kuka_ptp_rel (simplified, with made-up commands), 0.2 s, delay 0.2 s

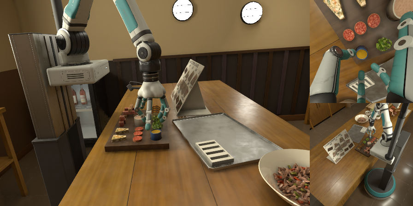R joints 35 30 123 -1 27 -42, 414 -245 115, 0 -1 -100, 99 13 0, 53, tips 0 -34 147, 111 -36 131, 20 28 147, -20 28 147, -108 -35 134. Torso joints 878. Base. Camera 425 -957 402, 0 95 -30, 100 -2 -7

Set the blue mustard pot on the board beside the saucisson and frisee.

PTP_REL {A1 -0.09, A2 -7.93, A3 5.63, A4 0.02, A5 2.31, A6 0.06}
GRIP(60.4)
SET_thumb({thumb_x 0.0, thumb_y -1.1, thumb_z 0.0})
SET_index({index_x 0.9, index_y 0.1, index_z -1.1})
SET_middle({middle_x 0.8, middle_y 2.4, middle_z 0.0})
SET_ring({ring_x -2.0, ring_y 2.0, ring_z 0.0})
